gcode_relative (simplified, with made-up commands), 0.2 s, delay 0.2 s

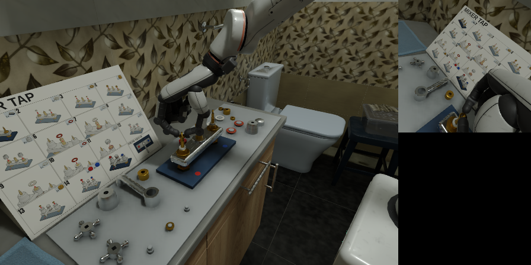R 592 175 126, -5 9 -99, 82 57 1, 2, tips 25 48 155, 26 81 157, 9 63 96, -14 59 86, -31 57 77. Base. Camera 192 515 453, 60 -61 -52, -72 -69 -2

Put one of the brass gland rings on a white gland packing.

G91 G1 X0.2 Y0.2 Z-9.4 A0.0 B0.0 C0.0 S0.0
